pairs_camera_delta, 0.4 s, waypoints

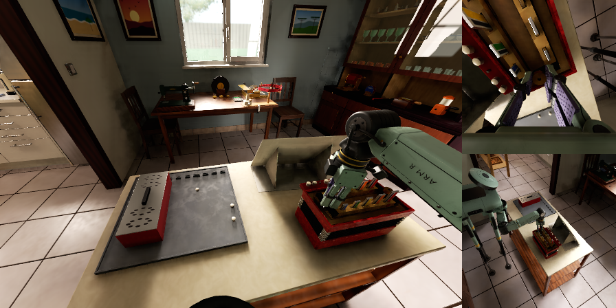R 308 138 482, 0 81 58, -30 55 -78, 23. Base. Camera 572, 0 -82 -58

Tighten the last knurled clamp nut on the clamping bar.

position x=+0 y=+0 z=+0 rotation rx=-0.4 ry=+35.9 rz=+25.5 grip=+14 | base forward=+0 left=+0 turn_left=+0.0
